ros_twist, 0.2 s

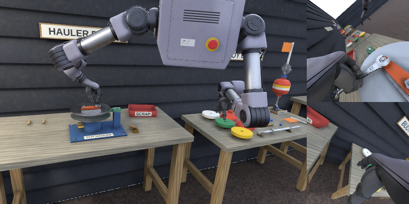R 331 -292 143, 0 0 -100, 100 0 0, 96, tips 15 -12 123, 26 105 124, 5 106 125, -16 106 122, -40 102 103. L 374 483 167, 4 -10 -99, -38 92 -10, 12, tips 14 -34 123, 22 -61 126, 5 -62 126, -12 -43 55, -28 -40 51. Base. Camera -859 164 580, 95 -3 -31, -1 -100 8

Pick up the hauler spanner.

right_twist: {linear: {x: 0.000, y: 0.000, z: 0.000}, angular: {x: 0.00, y: 0.00, z: 0.00}}
right_gripper: {position: 0.096}
right_thumb: {thumb_x: 0.000, thumb_y: 0.000, thumb_z: 0.000}
right_index: {index_x: 0.000, index_y: 0.000, index_z: 0.000}
right_middle: {middle_x: 0.000, middle_y: 0.000, middle_z: 0.000}
right_ring: {ring_x: 0.000, ring_y: 0.000, ring_z: 0.000}
right_little: {little_x: 0.000, little_y: 0.000, little_z: 0.000}
left_twist: {linear: {x: -0.024, y: 0.036, z: -0.002}, angular: {x: 0.12, y: 0.07, z: 0.64}}
left_gripper: {position: 0.000}
left_thumb: {thumb_x: 0.000, thumb_y: 0.000, thumb_z: 0.000}
left_index: {index_x: 0.000, index_y: 0.000, index_z: 0.000}
left_middle: {middle_x: 0.000, middle_y: 0.000, middle_z: 0.000}
left_ring: {ring_x: 0.000, ring_y: 0.000, ring_z: 0.000}
left_little: {little_x: 0.000, little_y: 0.000, little_z: 0.000}
cmd_vel: {linear: {x: 0.000, y: 0.000}, angular: {z: 0.00}}
